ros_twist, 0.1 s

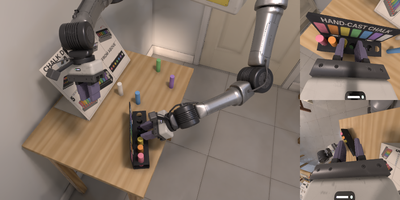R 779 -51 331, 38 37 -85, 27 -92 -28, 26. L 688 84 105, 50 -66 -56, -80 -60 -1, 30. Base. Camera 1025 329 867, -50 -33 -80, -55 83 0

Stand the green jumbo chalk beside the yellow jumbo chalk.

right_twist: {linear: {x: 0.000, y: 0.000, z: 0.000}, angular: {x: 0.00, y: 0.00, z: 0.00}}
right_gripper: {position: 0.026}
left_twist: {linear: {x: -0.203, y: -0.092, z: -0.004}, angular: {x: 0.01, y: 0.00, z: -0.42}}
left_gripper: {position: 0.035}
cmd_vel: {linear: {x: 0.000, y: 0.000}, angular: {z: 0.00}}
